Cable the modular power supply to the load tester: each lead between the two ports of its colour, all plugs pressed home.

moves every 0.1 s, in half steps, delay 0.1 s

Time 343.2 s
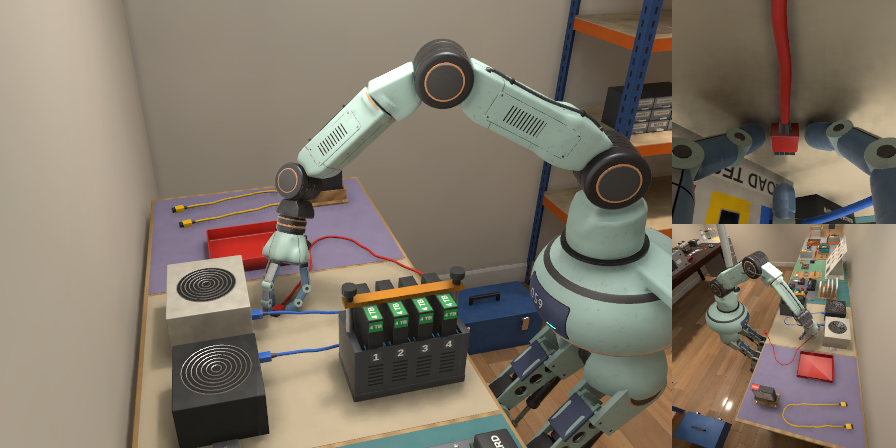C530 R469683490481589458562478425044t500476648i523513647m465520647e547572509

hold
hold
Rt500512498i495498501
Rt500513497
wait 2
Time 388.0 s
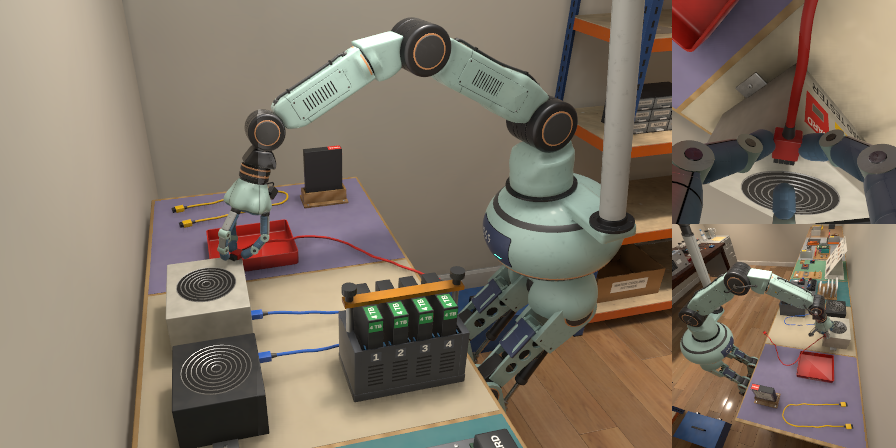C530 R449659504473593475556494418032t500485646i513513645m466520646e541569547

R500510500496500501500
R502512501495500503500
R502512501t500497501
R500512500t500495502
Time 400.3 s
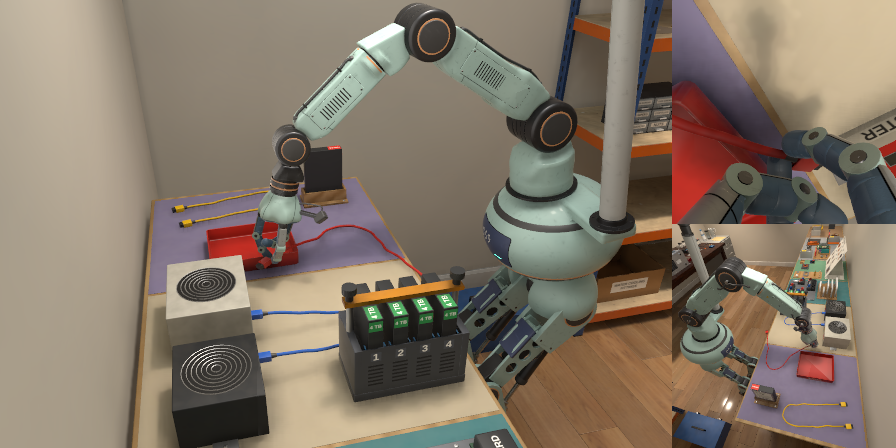C530 R466674519476596485431473433016t500529602i509502645m490502645e546562551

R517500461496532518500
R519502460496532518500
R518502458498532518500
R514504456499530516500
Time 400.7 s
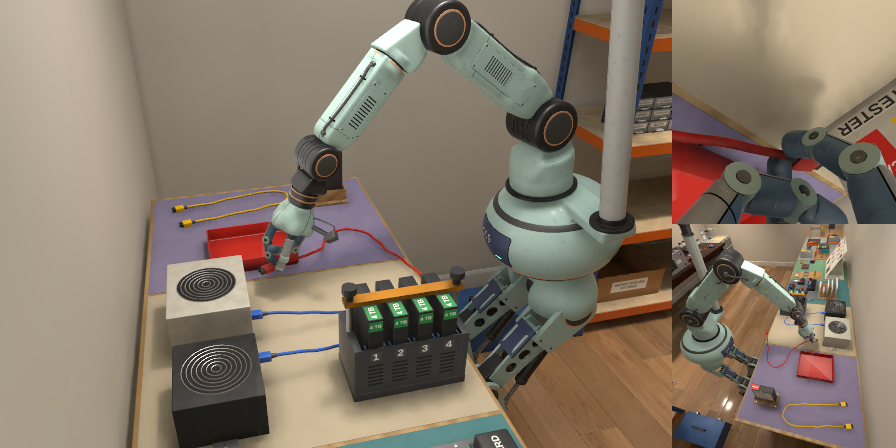C530 R469674511460591492422462451016t500529602i509502645m490502645e551558545

R508506456501530517500
R500506460501530515500
R488506465500522513500
R483506474501512509500
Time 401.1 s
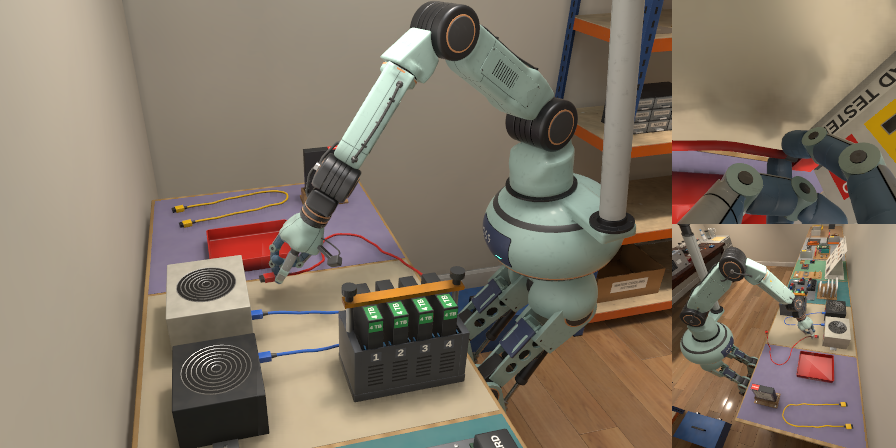C530 R468675502449586501418452467015t500528603i509502645m490502645e552561537

R490504486
R496502494499502502500
hold
hold
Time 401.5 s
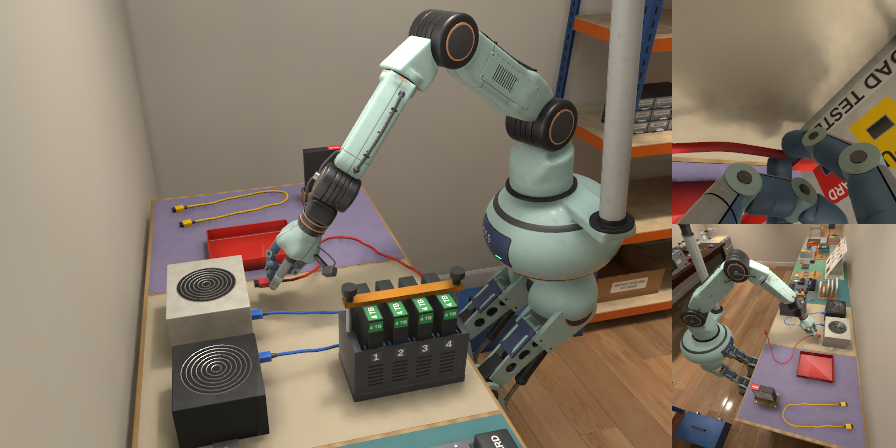C530 R467676501448585502419451469016t500529602i509502645m490502645e551563535

R493496502503504497500
R487494500505508491500
R486496498505510491500
R488496498505508491500
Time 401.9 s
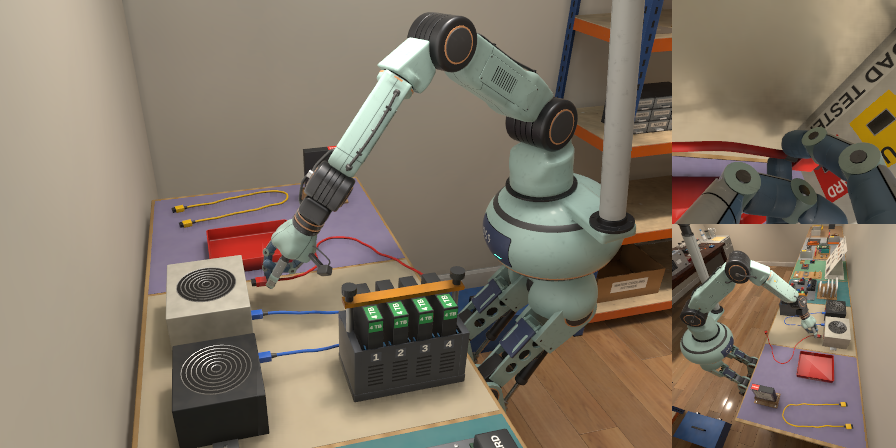C530 R465675501452587507415456472015t500528603i509502645m490502645e550565534

R490498499504506493500
R492498499
hold
hold
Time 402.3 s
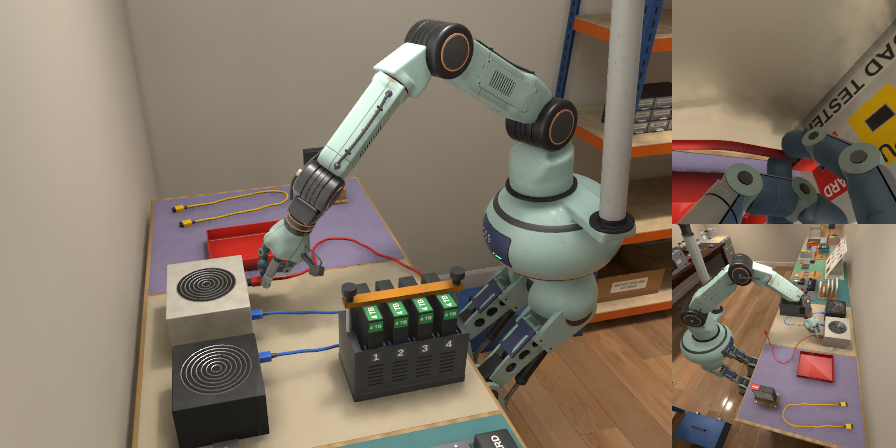C530 R463675501455589510413459473016t500529602i509502645m490502645e549567534

hold
R496500499
R494502498
R494502498
R496500499
